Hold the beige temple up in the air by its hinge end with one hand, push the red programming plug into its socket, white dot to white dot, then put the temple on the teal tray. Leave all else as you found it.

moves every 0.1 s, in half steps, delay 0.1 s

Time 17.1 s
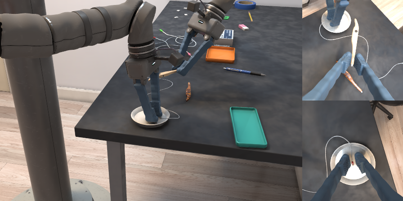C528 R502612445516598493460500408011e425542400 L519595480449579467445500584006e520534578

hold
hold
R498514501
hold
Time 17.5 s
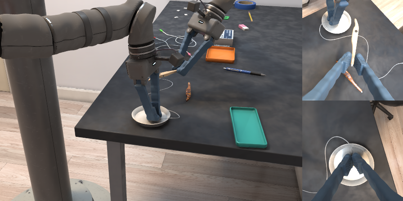C528 R503612445516598493460500408000e425542400 L519596480449579467445500584006e520534578

hold
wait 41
R498510501
R498508501500500500505
R498506501
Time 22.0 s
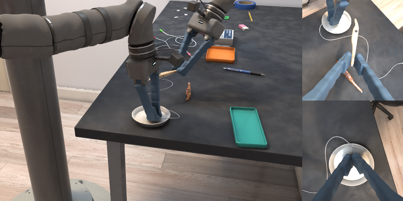C528 R503612445516598493460500408000e425542400 L519596480449579467445500584006e520534578

hold
hold
hold
hold
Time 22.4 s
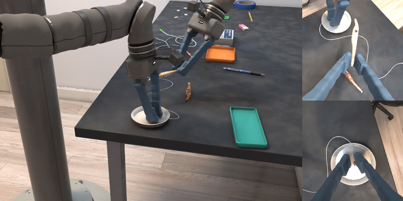C528 R503612446517598493460500408009e425542400 L519596480449579467445500584006e520534578

hold
hold
hold
R496502499
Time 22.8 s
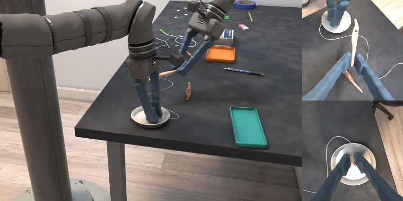C528 R503612446517598493460501408009e425542400 L519596480449579467445500584006e520534578

R496498499
R495498497
R493498494
R495504497
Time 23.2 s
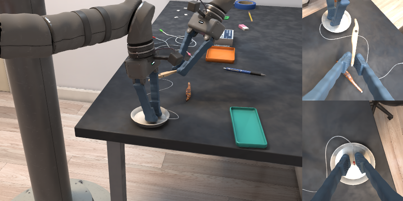C528 R502612445516598493460500408011e425542400 L519596480449579467445500584006e520534578

R497510497
R498512499
R498514499
hold
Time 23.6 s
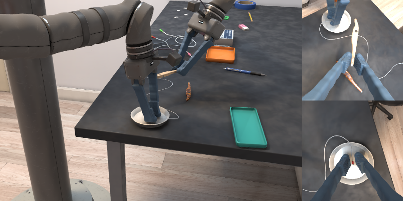C528 R501612445517598493460501408011e424542399 L519596480449579467445500584006e520534578

R498514499
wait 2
R498514499499500502495
R498514499499500502495
R498514499500500500495
hold
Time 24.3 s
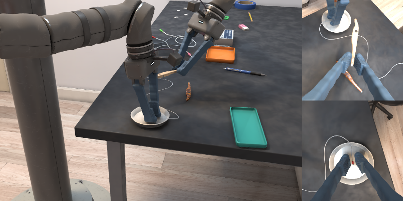C528 R501612445516598493460500408011e424542400 L519596480449579467445500584006e520534578

hold
hold
hold
hold
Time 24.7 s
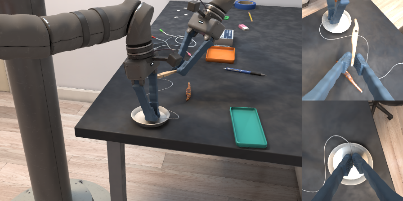C528 R502612445517598493460500408000e424542399 L519596480449579467445500584006e520534578

hold
hold
hold
hold
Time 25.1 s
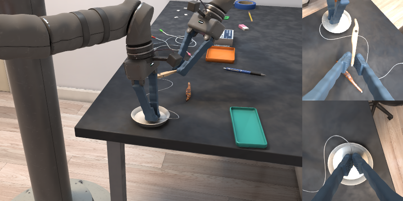C528 R502612445517598493460500408000e424542399 L519596480449579467445500584006e520534578

hold
hold
hold
hold
R498512499
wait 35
R498508499
R498506499499502502505
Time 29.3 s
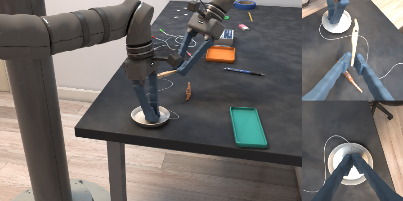C528 R502612445517598493460500408000e424542399 L519596480449579467445500584006e520534578

R498504499
hold
R498504499500500500500
hold
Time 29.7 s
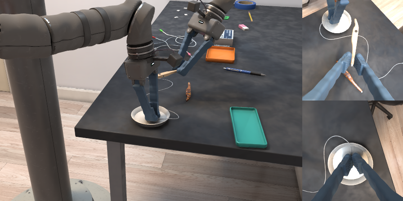C528 R502612445516598493460500409001e424542400 L519596480449579467445500584006e520534578

hold
hold
hold
hold
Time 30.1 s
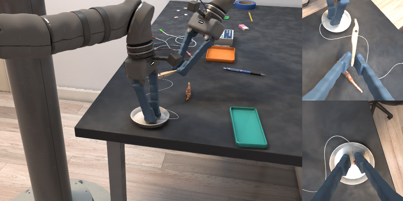C528 R502612445516598493460500409010e424542400 L519596480449579467445500584006e520534578

R498502499
R499498498
R497496495
R496498491
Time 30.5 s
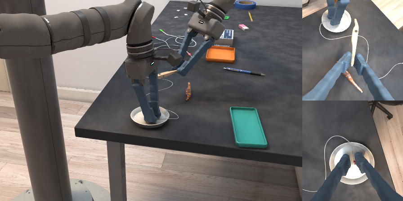C528 R501612445516598493460500409011e424542399 L519596480449579467445500584006e520534578

R498504493
R499510496
R500512500
R500514500
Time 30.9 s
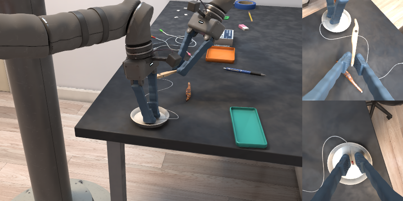C528 R501612444516598493460500408011e423542399 L519596480449579467445500584006e520534578

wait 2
R500514500500500500495
R500514500500500500495
R500514500500500500495
hold
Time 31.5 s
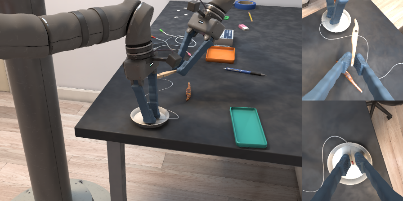C528 R501612444516598493460500408010e424542399 L519596480449579467445500584006e520534578

R498514499500500500495
hold
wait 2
R498508499
R498506499500500500510
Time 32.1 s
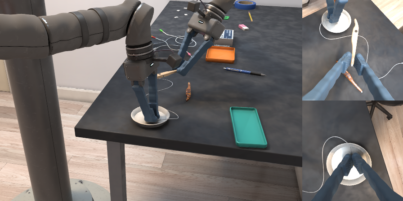C528 R501612444516598493460500408000e423542399 L519596480449579467445500584006e520534578

R498504499500500500505
hold
hold
R498508499
